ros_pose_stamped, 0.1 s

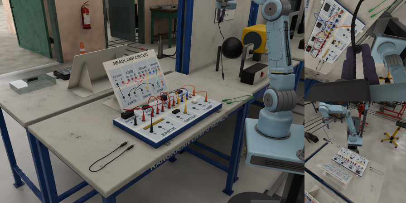R 386 -309 457, 5 -6 -100, -93 -37 -3, 10. Base. Camera 335 1231 666, 24 -87 -43, -96 -27 0
pose: {position: {x: 0.3863, y: -0.3086, z: 0.4569}, orientation: {x: 0.826, y: -0.563, z: 0.038, w: 0.009}}
gripper: {position: 0.0102}
base: {forward: 0.0000, left: 0.0000, turn_left: 0.000}

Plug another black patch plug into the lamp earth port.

pose: {position: {x: 0.3373, y: -0.3058, z: 0.4947}, orientation: {x: 0.859, y: -0.505, z: 0.081, w: 0.030}}
gripper: {position: 0.0000}
base: {forward: 0.0000, left: 0.0001, turn_left: 0.000}
